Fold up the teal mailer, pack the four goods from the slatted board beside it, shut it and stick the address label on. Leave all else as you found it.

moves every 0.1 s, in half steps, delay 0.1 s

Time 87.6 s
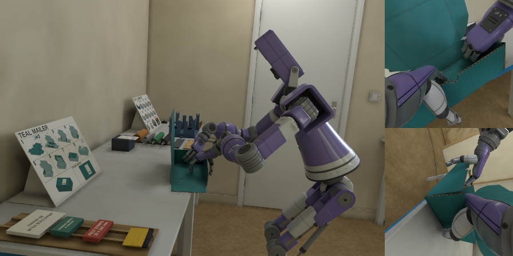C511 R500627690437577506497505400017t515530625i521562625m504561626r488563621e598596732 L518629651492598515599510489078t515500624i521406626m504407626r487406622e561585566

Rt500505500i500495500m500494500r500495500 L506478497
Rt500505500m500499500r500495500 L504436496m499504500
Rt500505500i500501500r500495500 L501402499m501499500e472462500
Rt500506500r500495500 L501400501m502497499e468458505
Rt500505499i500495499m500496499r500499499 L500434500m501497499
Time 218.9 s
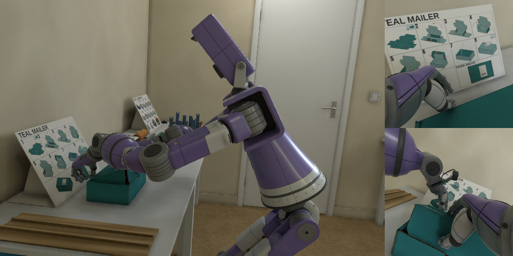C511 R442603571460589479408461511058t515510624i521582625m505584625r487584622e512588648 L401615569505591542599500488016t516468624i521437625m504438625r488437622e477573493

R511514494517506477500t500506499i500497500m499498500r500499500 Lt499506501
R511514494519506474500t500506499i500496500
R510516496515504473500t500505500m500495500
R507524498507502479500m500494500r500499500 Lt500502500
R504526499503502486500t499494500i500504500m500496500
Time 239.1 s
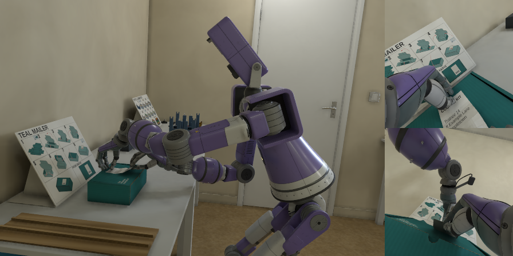C511 R444606583415546475451413507000t515541624i521551625m505552625r488545620e564617622 L418609587496599513594508468006t515463624i521442626m504442625r488441622e492565516

Rt500499500i500501500m500502500r500502500 Lt499507502m500498501
Rt500498500i500502500m500502500r500502500
Rt500498500i500502500m500503500r500503500 Lt499508502
Rt500494500i500507500m500506500r500508500
Rt500489500i500510500m500509500r500514501
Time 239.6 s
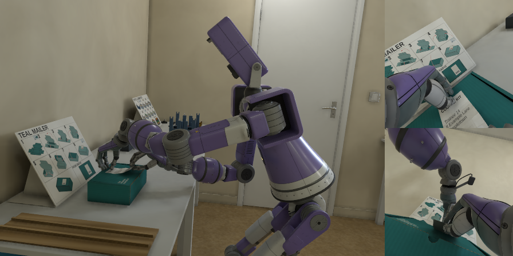C511 R444606583415546475451413507001t515539624i521554625m505556625r488548620e564617623 L418609587496599513594508468006t515463624i521442626m504442625r488441622e492565516

Rt500488500r500511501 Lt499509502
Rt500490500r499510501
R500500500t500493500m499502500 Lm501498501
R506500500 Lt499510502
R513500498t500499500
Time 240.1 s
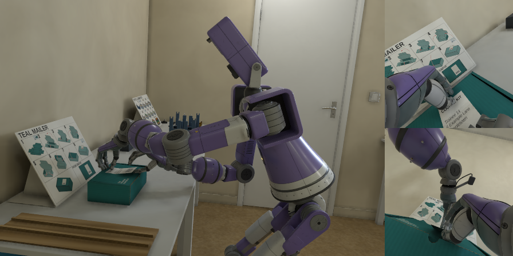C511 R444606583415546475451413507024t515524624i521564625m504564625r487564621e564617622 L418609587496599513594508468007t515463624i521442626m504441625r488441622e492565516

R518500498
R521500498t501501500 Lt499508501
R521500498t502501500 Lm499501500
R521500498t502501500 Lt498504500
R521500498t501503500 Lt498501500m500501499
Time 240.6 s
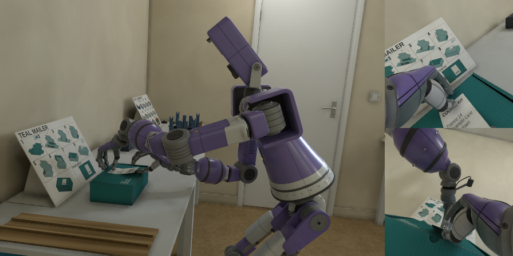C511 R448606582415546475451413507023t515526624i521564625m504565625r487565621e568617622 L418609587497599513594507468014t516470625i521442626m504441626r488441622e492565516

R518500498e514500514 Lt498501501
R523500497e513498524 Lt498500501
R524500498e513498524 Lt498499500
R516500498e510498515 Lt498498500
Re503500506 Lt498497499
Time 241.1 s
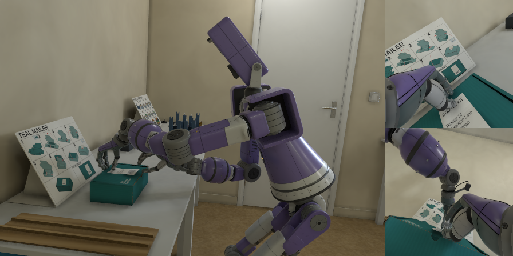C511 R454605582415546475451413507020t515529624i521564625m504565625r487565621e572617626 L418609588497599513594507468012t515469625i521442626m504441625r488441622e492565516

hold
Lt498497499
R497502500 Lt498497500
Lt498496500
R499494504501500499500t500504500i500496500m500496500r500496500 L500516494500498503500t498503500i500493500m500494501r500493500
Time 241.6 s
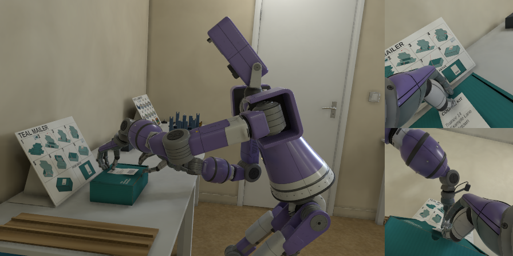C511 R454605582415546475451413507020t515529624i521564625m504565625r487565621e573617626 L418609587497599513594507468011t515468625i521442626m504441625r488441622e492565516

R502480516504500496500 L503516494502496510500t498510499i500488500m500488500r500490500
R496478533508498491500i500496500m500496500r500496500 L506514494503498511500t498518499i500484500m500484500r500485500
R481488554515494484500t500503500i500496500m500496500r500496500 L506514494501500504500t498527499i500483500m500483500r500484500
R470498568520492480500t499503500i500496500m500496500r500496500 L507512496499500499500t498535498i500483500m500483500r500486500
R463502575521492479500t499503500i500496500m500496500r500496500 L507514496497500494500t499540497i500483500m500483500r500484500
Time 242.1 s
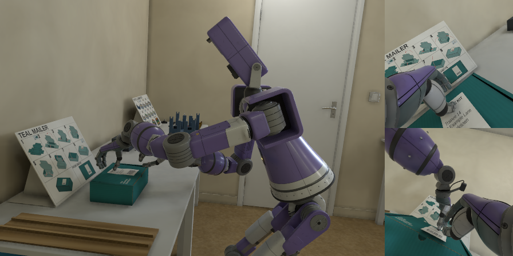C511 R453602590420555477444417499010t515533624i521558625m504559625r487559621e565614643 L419609587491599514594513469041t514478623i521422626m504421626r488423622e493567513

R466506573521492479500t500503500i500495500m500496500r500496500 L508514494t500541495i500483500m500483500r500482500
R468510567520492480500t500503500i500495500m500496500r500496500 L508516494499500496500t501538492i500483499m500483500r500483499
R475518554515494484500t500504500i499495500m500495500r500495500 L510518493t502530490i500488499m500487500r500485499
R486528528t500504500e488476527 L507506496500500497500t502514493i500494499r500490500
R496530507t500504500i500498500 L508502497t501510494r500495500
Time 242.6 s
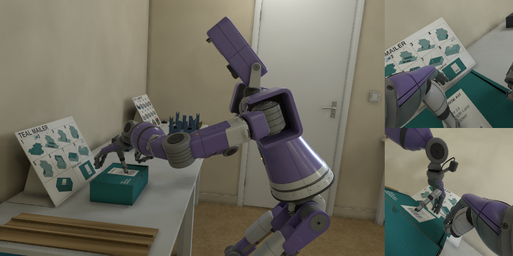C511 R445606608431570483432429483000t515538624i521551626m504552625r487552621e551598670 L421610586494599513595509469096t515523619i521396625m504396626r488396621e493567513

R500526500t500504500 L507502498t500506496
R500516500t501504499i500496499m500499500 L506500497499500499500t499491505i500499500
Rt502515494i499488495m501495498 L506500497t499483509
Rt504527485i498480490m501490495 L504500499500500497500t499484508
Rt505531482i497477488m501489494 L504502499t500489504
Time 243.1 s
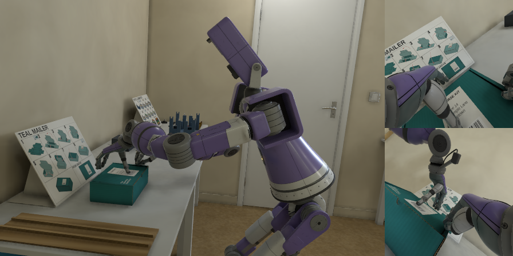C511 R446610608431570482432429483000t515545623i522551626m504550625r487551621e552599670 L423610586496599512595507469096t515520620i521396625m504395626r488394622e493568512

Rt503522488i498483492m500493496 L504502499t500490504
Rt503514494i499485494m500495498r500496500 L506504497t500491503
Rt503509496i499487495m500496498 L506504497500500500500t500491503
Rt502504499i499490497m501498499 L504504499
Rt501501500i498493498m501499500 L504506499500500500500t499493502
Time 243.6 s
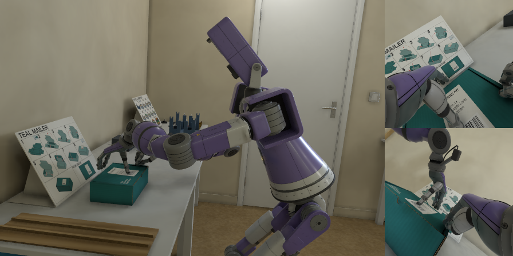C511 R445610608431570482432429483000t514546622i522552626m503549625r487547621e552599669 L425610585498599512595506469096t516512623i521396625m504395626r488394622e493568511

Ri500493498r500504500 L504506499
R500504500t502503499i499493497 L506506497499500499500
Rt502505498i499493497m500498498 L506506497t500497501
Rt502506498i499492497 L506506497
Rt502507497i499491496m500497498 L506506497t499500500
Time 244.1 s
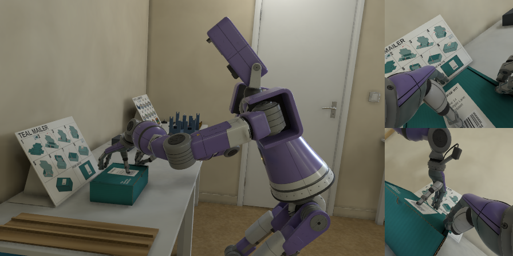C511 R445610608431570482432429483000t514546622i522553626m504550625r487551621e552599669 L426610585499599511595504469096t515507625i521396625m504395626r488394622e493567510

Rt502507497i498490496 L507506498t499502499
Rt502504499i498492497m501498499 L507506498t499504499
Rt501497501i499496499m501500500 L508508497t500506498
Ri500496499m500499500 L507508496500500500500t500506498e503498491
Rm499499500 L506506497t500506498
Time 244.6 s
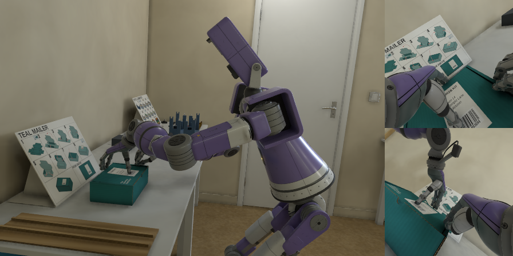C511 R445610608431570482432429483000t515546622i521554626m504550625r487551621e552599669 L428610584499599511595504469096t515508624i521396625m504395626r488394622e494568509

Rt500497500 L506506497
Rt501504498i499492497m500498499 L507504498t500503499
Rt502514493i499486494m501495497 L507504498
Rt502514493m501495497 L507504498
Rt501506497i498491497m501496499r500496500 Lm499503500
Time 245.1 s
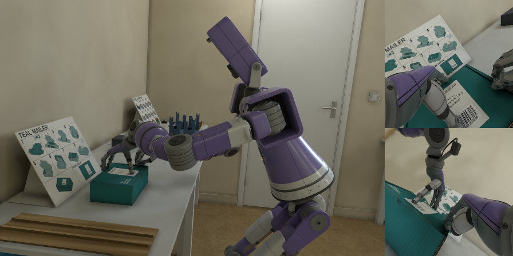C511 R445610608431570482432429483000t514547621i524550625m504550625r487551621e553599669 L429610583499599511595504469096t515513622i521396625m504392625r488394622e494568507

Rt501500500i497496499m500498499 Lt501501499m499504500
Rt500499501 L500504500
Rm500498499 Lt501499500m500504501
Rt501501500i498496498m501499499r500504500 Lt501496501m500505501
Rt502502499 Lt501495502
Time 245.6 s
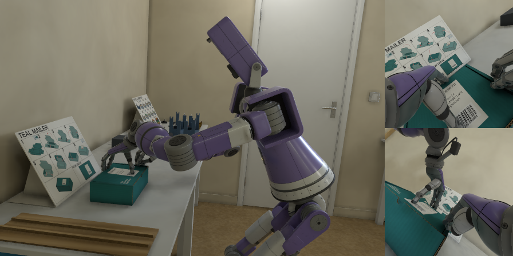C511 R446610608431570482432429483000t514546622i523550626m503550625r487547621e553599669 L429610583499599511595505469096t515513622i521396625m504392625r488394622e494568507

Rt502504499i498495498m501498499 Lt501494502m500505501
Rt502506499i498494497m500497499 Lt501493502m500506501
Rt503507498i498493497 Lt501494501
Rt503508498i499492497m500496498 Lt501496501
Rt503507497i500493497 Lt500498500m500506501
Rt502498500i500498499m500499499
Rt501496501i499500500m500500499 Lm500507502
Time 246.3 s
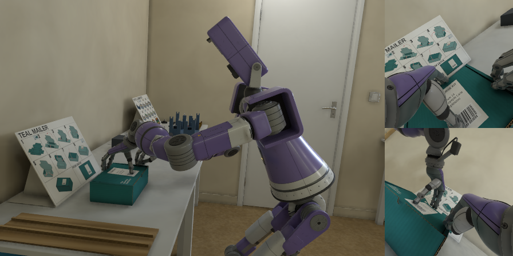C511 R446610608431570482432429483000t513547622i522549625m504550625r487551621e553599669 L429610583499599511595505469096t516509623i521396625m504393625r488394622e494568507

Rt501497501i499500500
Rt501497500i501500500m500499500 Lt500498501
Rm500499500 Lt500498501
Rt500497500
hold
Rt500497501 Lt500499500
Rt500496501
Ri500501500
hold
Rt499496501
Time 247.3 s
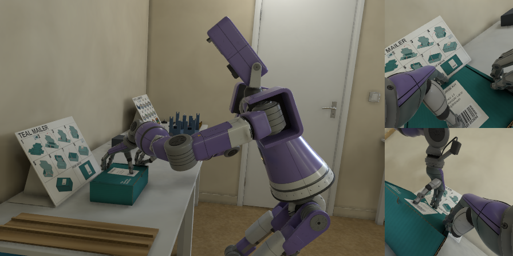C511 R445610608431570482432429483000t513545620i523550625m503550625r487551621e553599669 L429610583498599511595505469096t516509623i521396625m504394626r488394622e494568507

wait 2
Ri501502501 L507496507497500489500t499499500
R499506501 L516484515493498476500m500507500
R499508501t500505497i500496498m500497498 L523482525491500475500t499502500
Rt502519489i499487493m501493496 L523486531496500482500t500504500m500503500
Rt503522488i497483491m501490495r500496500 L520496528498500490500m500496500
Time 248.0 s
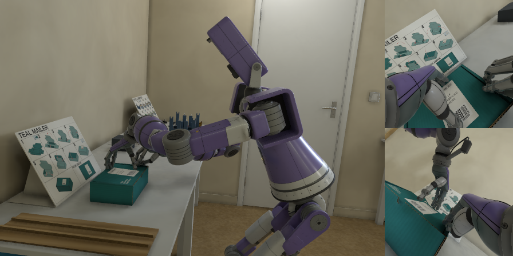C511 R445611608431570482432429483000t513546619i524548625m503550625r487551621e553599669 L433607587512599507595491470096t515509623i521396625m504401626r488394621e492564512

Rt503517493i496490495m501491497 L516508521499500496500m500494500
Rt503510497i498495498m502493498 L520512511
Rt504505500i502496499m503494498 L530512504m501497500
Rt505500501i502499500m503494497 L541514498m501499500
Rt503497502i499500500m502495498 L548512497
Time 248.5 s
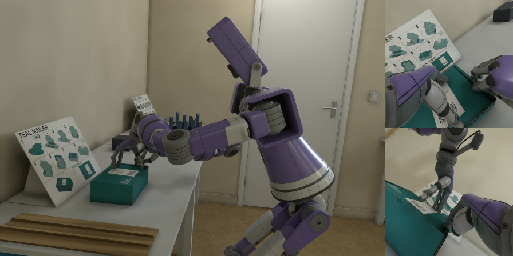C511 R445611608431570483432429483000t512549620i522545624m502552627r487547621e553599669 L439607590513599507595489470096t515512623i521396625m503390624r488394621e492565514

L552510495m501505501e508508474
Rt502495502i500501500m501496498 L554510494m501507502e507506476
Rt503497502i500499500m501495498 L554510494m500508502
Rt503499501 L552510495m500508502
L551510494
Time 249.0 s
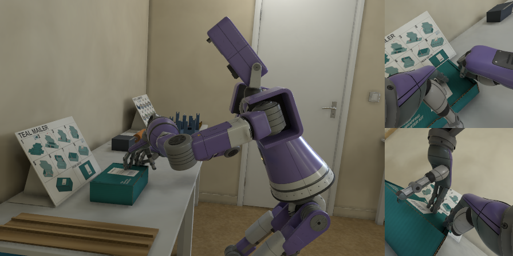C511 R445611608431570483432429483000t512548620i522546624m503553627r487547621e553599669 L453608589513599507595490470096t515512623i521396625m505391624r488394621e494568508

Rt503499501i499498499m501494497 L551510491m500508502
L538508481m499508502
L517508466
L501508453
L497508449
